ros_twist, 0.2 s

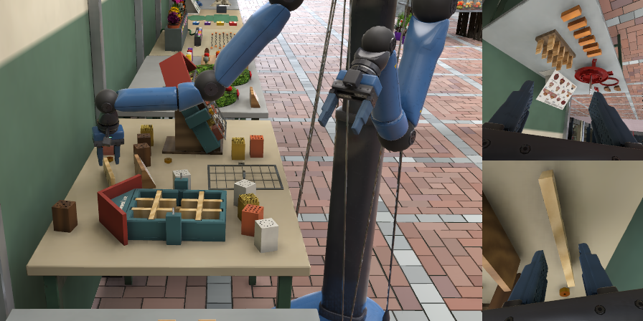R 351 -705 81, -17 -19 -97, 74 -68 0, 42. L 555 133 406, 69 -12 -71, 17 99 0, 72. Base. Camera 1761 509 797, -83 -43 -36, -46 89 2

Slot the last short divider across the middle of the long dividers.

right_twist: {linear: {x: -0.009, y: -0.013, z: -0.046}, angular: {x: 0.00, y: 0.01, z: -0.01}}
right_gripper: {position: 0.026}
left_twist: {linear: {x: 0.000, y: 0.000, z: 0.000}, angular: {x: 0.00, y: 0.00, z: 0.00}}
left_gripper: {position: 0.072}
cmd_vel: {linear: {x: 0.000, y: 0.000}, angular: {z: 0.00}}
